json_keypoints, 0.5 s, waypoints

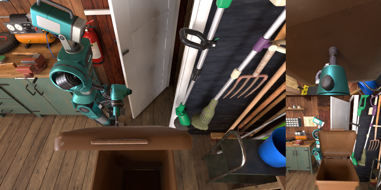R 274 -407 1090, 3 -90 -45, 0 45 -90, 0. Camera 452 -742 1811, -6 59 -80, 100 3 -5
{"arm": {"points": [270.9, -299.7, 1142.9, 274.0, -411.6, 1098.5, 274.0, -402.7, 1080.6]}}

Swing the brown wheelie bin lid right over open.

{"arm": {"points": [267.8, -195.1, 1109.5, 271.2, -315.5, 1108.9, 271.2, -313.7, 1089.0]}}
